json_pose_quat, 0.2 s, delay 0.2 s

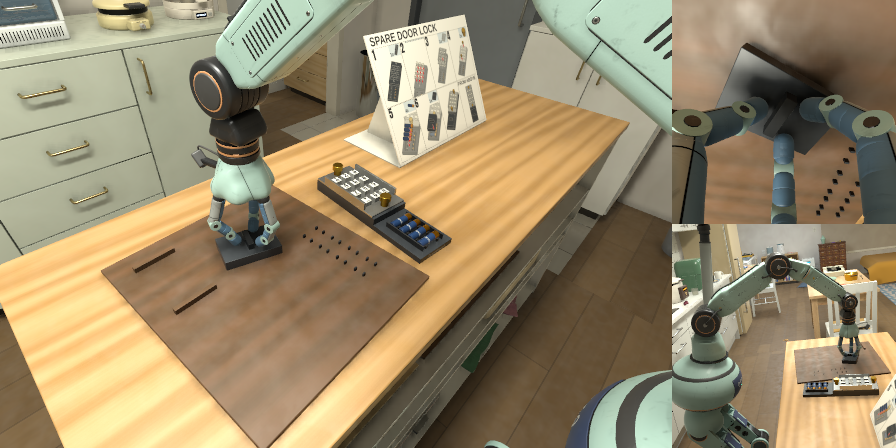R 578 104 44, 0 0 -100, -30 -96 0, 29, tips 0 -23 147, 19 12 147, -19 11 146. Base. Camera 144 361 467, 52 -57 -63, -71 -70 4
{"arm": {"position": [0.578, 0.104, 0.044], "rotation": [0.002, -0.989, 0.150, -0.001], "gripper": 0.029, "thumb": [0.000, -0.023, 0.147], "index": [0.019, 0.012, 0.147], "middle": [-0.019, 0.011, 0.146]}, "base": [0.000, 0.000, 0.000]}

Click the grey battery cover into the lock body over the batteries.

{"arm": {"position": [0.578, 0.104, 0.042], "rotation": [0.002, -0.989, 0.150, -0.002], "gripper": 0.020, "thumb": [0.000, -0.018, 0.147], "index": [0.015, 0.009, 0.147], "middle": [-0.015, 0.009, 0.146]}}
